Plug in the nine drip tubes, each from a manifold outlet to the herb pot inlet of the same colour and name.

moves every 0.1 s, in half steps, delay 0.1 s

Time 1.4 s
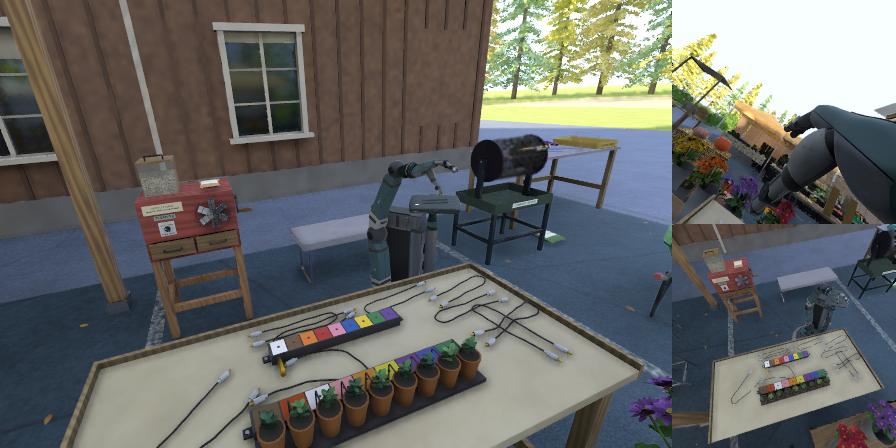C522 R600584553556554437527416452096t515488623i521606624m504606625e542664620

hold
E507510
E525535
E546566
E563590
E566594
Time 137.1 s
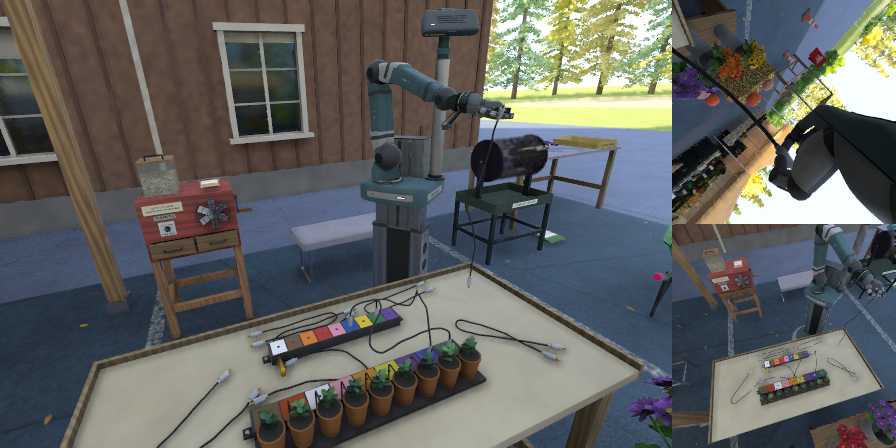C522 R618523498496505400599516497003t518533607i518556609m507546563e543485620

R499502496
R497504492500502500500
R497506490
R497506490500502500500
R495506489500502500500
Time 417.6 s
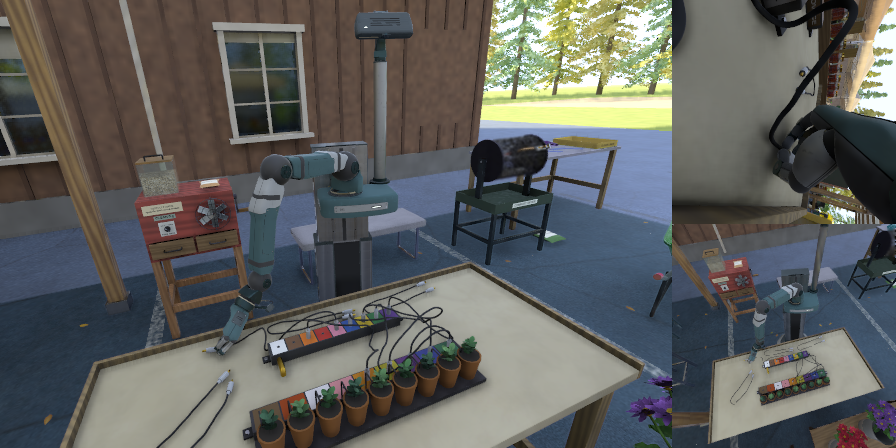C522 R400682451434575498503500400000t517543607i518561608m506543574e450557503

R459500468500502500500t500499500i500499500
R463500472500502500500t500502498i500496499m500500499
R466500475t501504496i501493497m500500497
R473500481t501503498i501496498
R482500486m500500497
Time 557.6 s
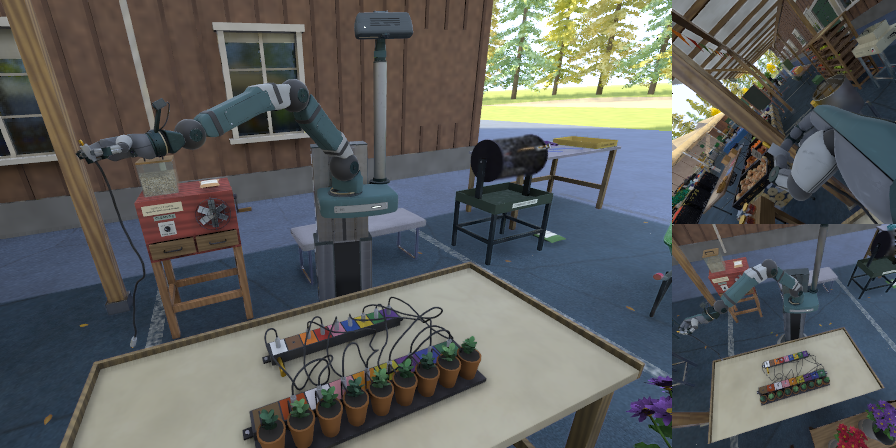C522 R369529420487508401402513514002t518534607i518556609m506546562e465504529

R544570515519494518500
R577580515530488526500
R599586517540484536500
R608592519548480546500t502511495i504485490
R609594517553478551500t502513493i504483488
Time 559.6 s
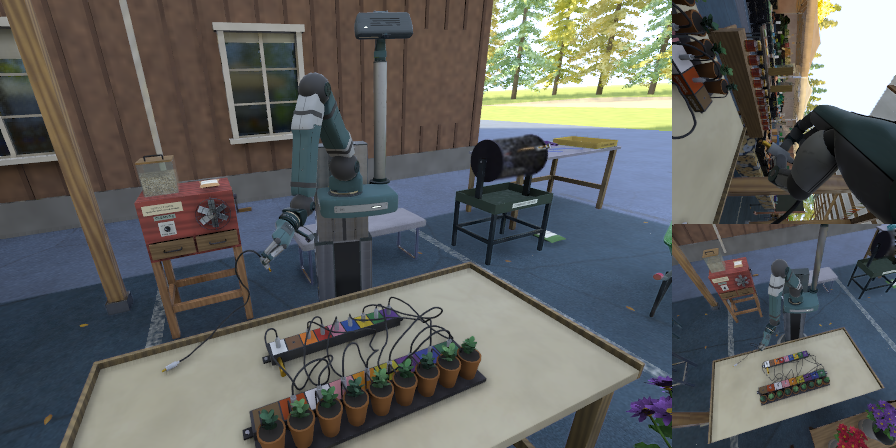C522 R445611449431560461526470408002t518534607i519555609m506546562e483501521

R533584517517478536500t501508496i503488492
R521592508512488521500
R510598502506494509500m500500501
R504604501
R502604500
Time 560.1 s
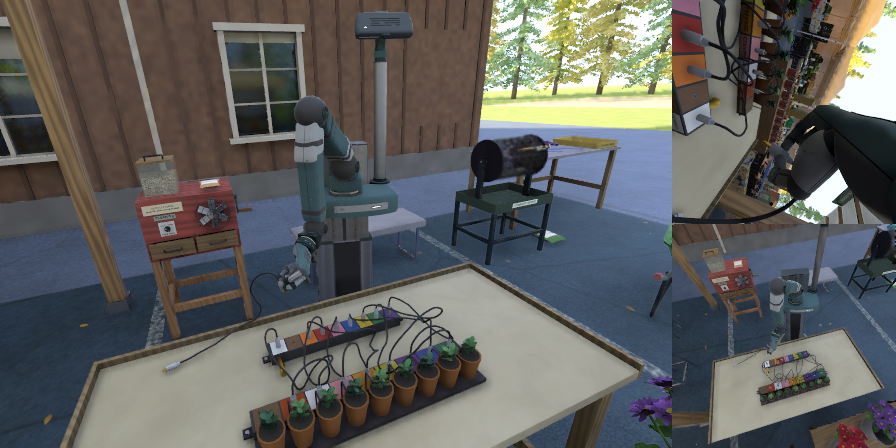C522 R453633452422545456547495412002t518533607i518555609m506546562e479519504

R502602498t500510495i503486491
R503596493t501512494i504485489
R507584483500498500500t501515492i504483487
R511566474500496500500t501517491i504481486
R516546469500494500500t501519489i505480484
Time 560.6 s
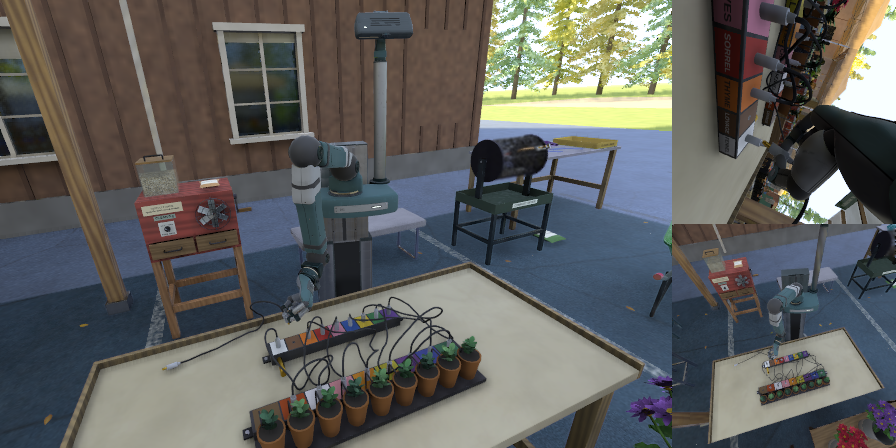C522 R453658451423545455548495412002t518533607i519555609m506546562e476544492

R517528465500494500500t502521488i505478482
R514514470t502522485i505477483
R508506479502496500500
R504502489
hold
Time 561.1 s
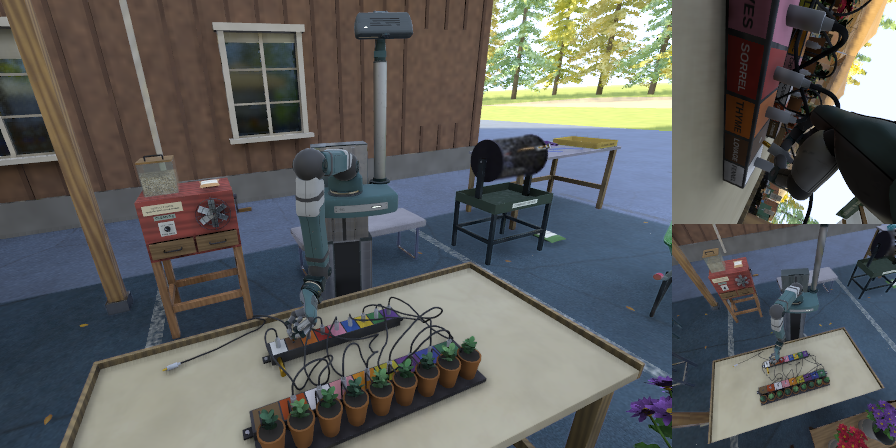C522 R457666443425545452551495414002t518534607i519555609m506546562e478551489

hold
hold
hold
hold
hold
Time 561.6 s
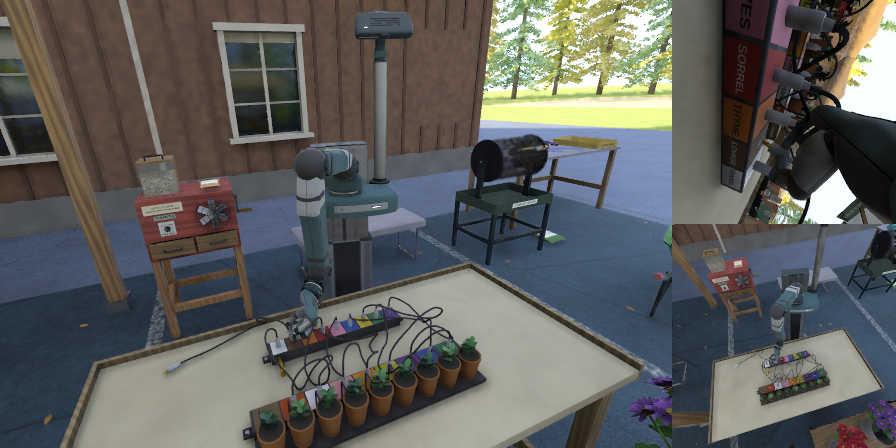C522 R457666443425546452552495415002t518534607i519555609m506546562e479551489

hold
hold
R494502499504500503500
R493502497509498506500
R494504499507498505500
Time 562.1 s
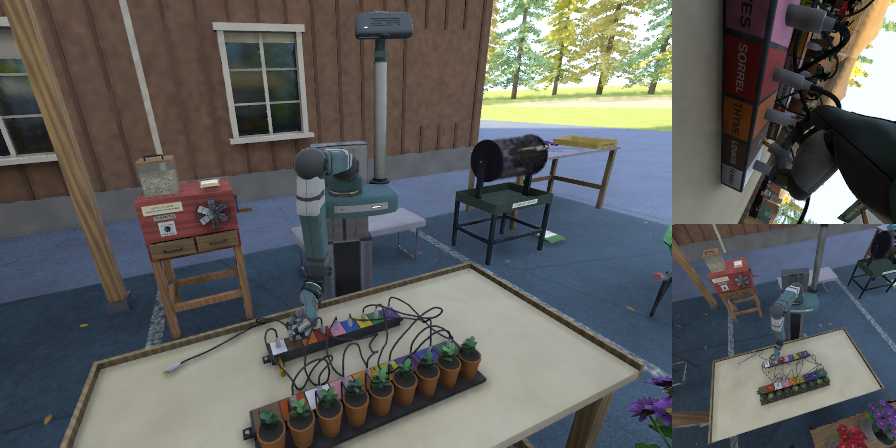C522 R457666442425546452552497415002t518534607i519555609m506546562e479551489

R496506499
R498508502
R498510502
R503508505
R508508510500498502500
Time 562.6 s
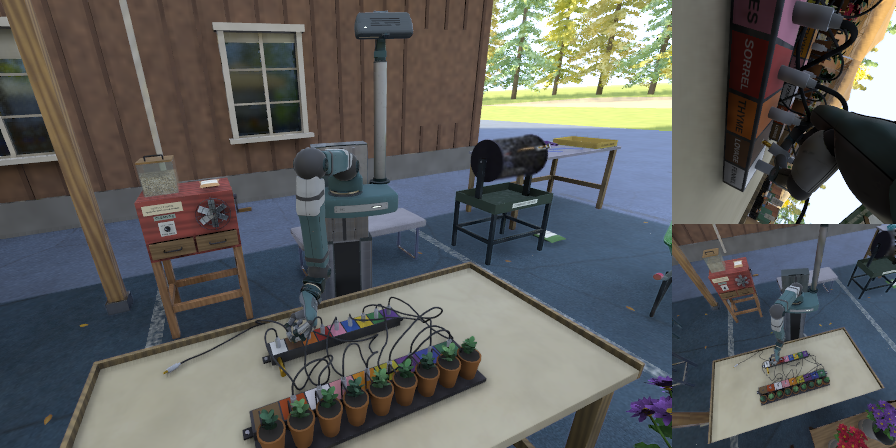C522 R456667442425546453553499415002t518534607i519555609m506546562e479551489

R510510512
R510508512502498502500
R506508509t503523485
R505510505i506476481
hold
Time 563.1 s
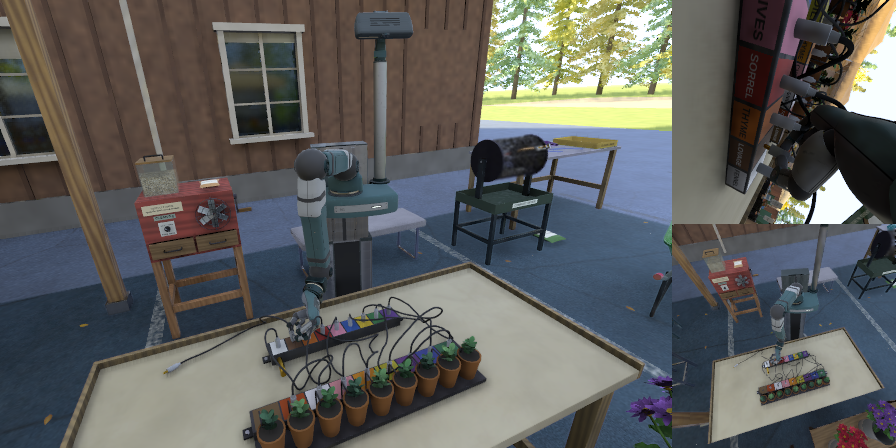C522 R458667443425545452554500416002t517534607i518556610m506546562e479551488

hold
hold
hold
hold
R501504506506504491500
R500506508511506484500
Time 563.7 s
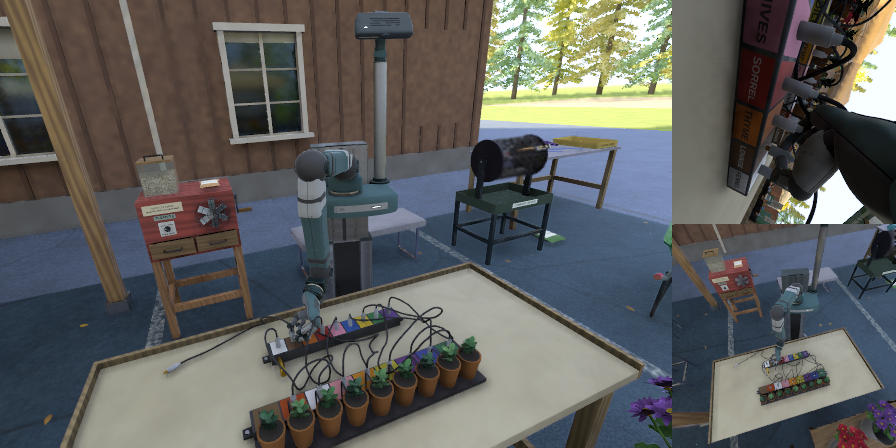C522 R459668443425546452554500416002t516534607i518556610m506546562e480552488

R500510508511506488500
R502514511505502495500
R500518510
R500522510
R500524510
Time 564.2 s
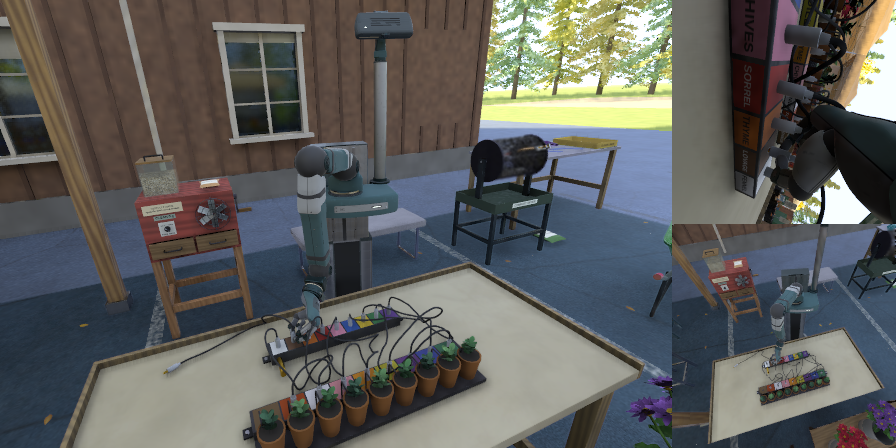C522 R459670444428554457551499414002t516534607i518556611m506546562e479550489

R500526512
R500528512
R500526512
R498514510i506474479
R499502506
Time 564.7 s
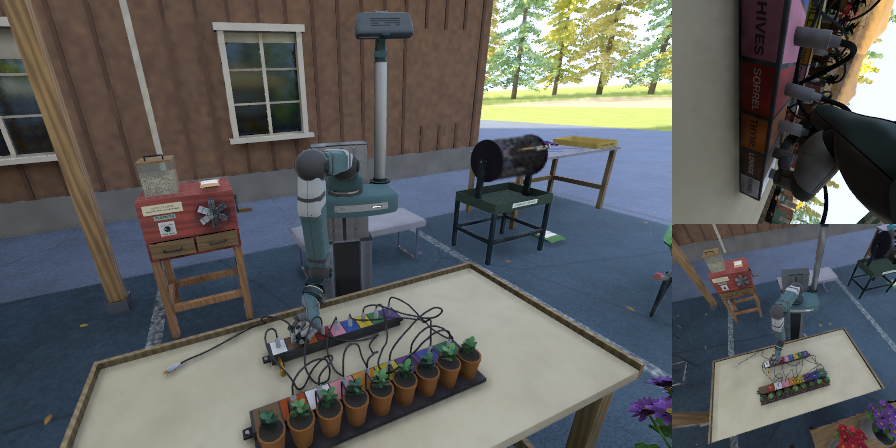C522 R459671444428554456551498414001t513535606i518557611m506546562e479552488

R499500506
hold
R498500508
R498502508
hold
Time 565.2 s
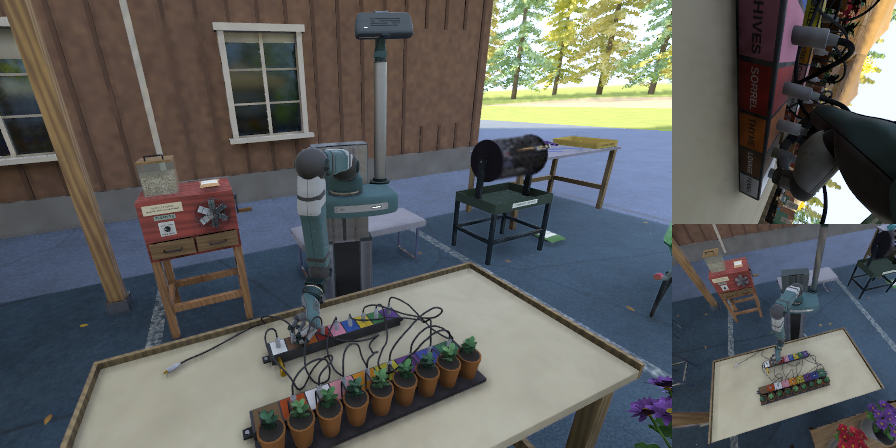C522 R459671444428555457551500414002t514535607i518557611m506546562e479551489

hold
Rt506522486i506475481
R502498509t505515491i504484487m500499503
R509488514t502499498i500503495m500499506
R521474518500496500500t501485500i498518497m500498508
